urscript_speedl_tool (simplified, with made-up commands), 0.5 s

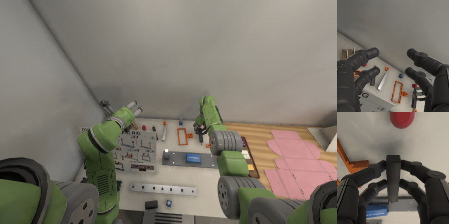R 232 759 442, 0 98 -21, 100 -1 -3, 15, tips 18 -15 146, 18 17 146, -18 16 146, -18 -16 146. L -169 417 357, 5 50 86, 83 -51 24, 44, tips 19 30 146, 18 -30 147, -18 -31 146, -18 31 146. Base. Camera 1613, 0 77 64, 100 0 0

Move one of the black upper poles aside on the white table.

right: speedl(in_tool([0.002, 0.000, 0.022, 0.00, -0.01, 0.00]), a=5)
right: rq_move(254)
right: set_thumb([0.000, 0.000, 0.000])
right: set_index([0.000, 0.000, 0.000])
right: set_middle([0.000, 0.000, 0.000])
right: set_ring([0.000, 0.000, 0.000])
left: speedl(in_tool([0.000, 0.000, 0.000, 0.00, 0.00, 0.00]), a=5)
left: rq_move(166)
left: set_thumb([0.000, 0.000, 0.000])
left: set_index([0.000, 0.000, 0.000])
left: set_middle([0.000, 0.000, 0.000])
left: set_ring([0.000, 0.000, 0.000])
set_base([0.000, 0.000, 0.000])
